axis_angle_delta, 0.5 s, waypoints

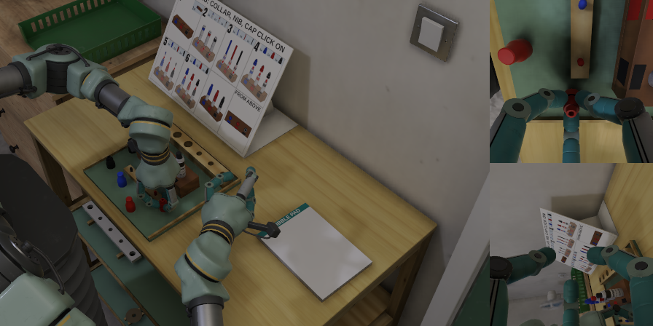R 517 -190 205, 84 52 -16, -38 35 -85, 39, tips 0 -28 146, 24 14 147, -24 14 147. L 440 -9 42, 0 0 -100, 87 49 0, 12, tips 0 13 146, 11 -7 146, -13 -7 146. Base. Camera -2 -765 1065, 47 51 -72, 74 -67 1

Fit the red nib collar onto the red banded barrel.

right position: 0.0 0.0 0.0; gripper: 3.9; thumb: 0.0 0.0 0.0; index: 0.0 0.0 0.0; middle: 0.0 0.0 0.0
left position: 4.1 4.7 7.8; gripper: 0.0; thumb: 0.0 -1.0 -0.5; index: -1.3 0.7 -0.8; middle: 1.3 0.8 -0.7
base: 0.0 0.0 0.0
